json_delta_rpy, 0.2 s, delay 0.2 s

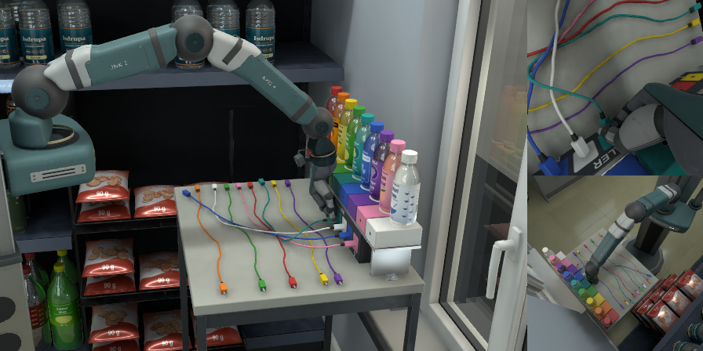R 676 -231 44, 16 -65 -74, 11 76 -64, 0, tips 27 43 121, 16 61 126, 6 45 63. Base. Camera -174 -1384 752, 45 80 -39, 87 -48 1

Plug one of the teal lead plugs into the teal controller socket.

{"arm": {"position": {"x": -2.4, "y": 2.6, "z": -0.7}, "rotation": {"roll": 0.1, "pitch": -0.3, "yaw": -0.3}, "thumb": {"thumb_x": 3.5, "thumb_y": -14.0, "thumb_z": 5.1}, "index": {"index_x": -3.7, "index_y": 19.5, "index_z": 7.4}}}
